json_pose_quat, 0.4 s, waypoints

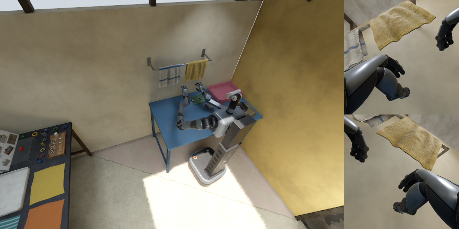R 707 -140 239, 93 3 -37, 37 2 93, 40, tips 17 18 124, 26 75 125, 6 76 125, -15 75 121. L 730 37 241, 87 -32 -36, -34 12 -93, 40, tips 17 -19 123, 26 -75 125, 6 -75 125, -15 -75 121. Base. Camera -480 945 1469, 56 -35 -75, -48 -87 5
{"right": {"position": [0.707, -0.140, 0.239], "rotation": [0.393, 0.571, 0.598, 0.403], "gripper": 0.040, "thumb": [0.017, 0.018, 0.124], "index": [0.026, 0.075, 0.125], "middle": [0.006, 0.076, 0.125], "ring": [-0.015, 0.075, 0.121]}, "left": {"position": [0.730, 0.037, 0.241], "rotation": [0.322, -0.474, 0.676, -0.464], "gripper": 0.040, "thumb": [0.017, -0.019, 0.123], "index": [0.026, -0.075, 0.125], "middle": [0.006, -0.075, 0.125], "ring": [-0.015, -0.075, 0.121]}, "base": [0.000, 0.000, 0.000]}

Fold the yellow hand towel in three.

{"right": {"position": [0.687, -0.137, 0.288], "rotation": [0.513, 0.467, 0.489, 0.529], "gripper": 0.041, "thumb": [0.016, 0.018, 0.124], "middle": [0.006, 0.075, 0.124]}, "left": {"position": [0.708, 0.040, 0.289], "rotation": [0.417, -0.387, 0.555, -0.607], "thumb": [0.017, -0.018, 0.124], "ring": [-0.015, -0.076, 0.121]}}
